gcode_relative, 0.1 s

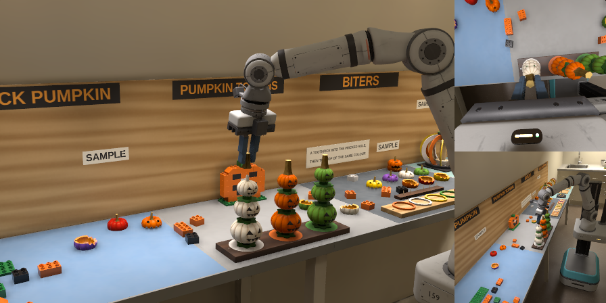R 474 -395 1051, 0 -21 -98, -100 2 0, 19. Base. Camera 1152 578 1334, -52 -82 -22, -84 54 1

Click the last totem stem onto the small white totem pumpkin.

G91 G1 X0.0 Y-0.2 Z-0.6 A0.0 B0.0 C0.0 S9.7
